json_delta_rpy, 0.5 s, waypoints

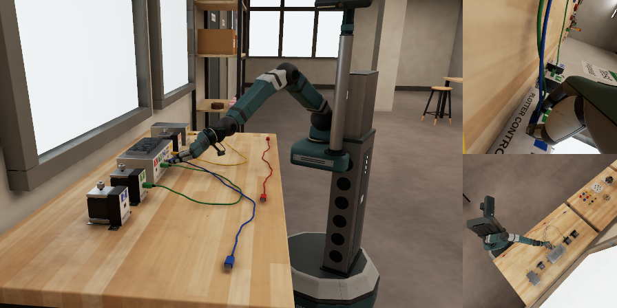R 344 734 49, 77 47 -42, -51 86 3, 5, tips 15 33 124, 16 61 125, 7 45 64. Base. Camera -463 1649 439, 51 -81 -29, -85 -53 1

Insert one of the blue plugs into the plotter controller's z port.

{"arm": {"position": {"x": 1.6, "y": 1.4, "z": 0.0}, "rotation": {"roll": 0.5, "pitch": 1.1, "yaw": -0.5}, "grip": 0.00, "thumb": {"thumb_x": 0.0, "thumb_y": 4.9, "thumb_z": -1.4}, "index": {"index_x": 0.6, "index_y": -5.5, "index_z": -1.4}, "middle": {"middle_x": 0.0, "middle_y": 0.0, "middle_z": 0.2}}}
